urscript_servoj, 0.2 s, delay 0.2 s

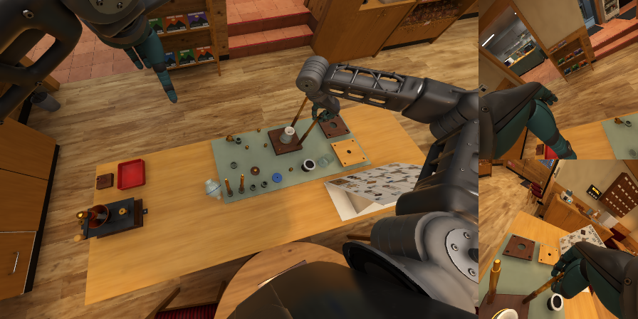R joints 87 79 -97 108 72 -116 157, 393 -511 272, 0 -1 -100, -64 -77 1, 7, tips 14 35 124, 25 58 126, 6 56 125, -10 43 55. L joints 110 14 -78 89 73 -98 72, 531 -39 564, 0 0 -100, -100 0 0, 96, tips 15 12 123, 21 -106 124, 4 -106 125, -13 -107 122. Torso joints 498. Head -31 67. Camera 210 -30 797, 33 -20 -92, -52 -86 0
servoj([1.5242, 1.3822, -1.6926, 1.8847, 1.2633, -2.0211, 2.7335]) # right
rq_move(235) # right
set_thumb([0.014, 0.035, 0.124]) # right
set_index([0.025, 0.058, 0.126]) # right
set_middle([0.006, 0.056, 0.125]) # right
set_ring([-0.010, 0.043, 0.055]) # right
servoj([1.9199, 0.2503, -1.3546, 1.5565, 1.2791, -1.7021, 1.2565]) # left
rq_move(0) # left
set_thumb([0.015, 0.012, 0.123]) # left
set_index([0.021, -0.106, 0.124]) # left
set_middle([0.004, -0.106, 0.125]) # left
set_ring([-0.013, -0.107, 0.122]) # left
set_torso([0.498])
set_head([-0.5415, 1.1713])

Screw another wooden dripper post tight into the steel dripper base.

servoj([1.4992, 1.5715, -1.6869, 2.1495, 0.9241, -1.7722, 2.1348]) # right
rq_move(201) # right
set_thumb([0.015, 0.029, 0.125]) # right
set_index([0.024, 0.065, 0.125]) # right
set_middle([0.006, 0.064, 0.125]) # right
set_ring([-0.010, 0.040, 0.064]) # right
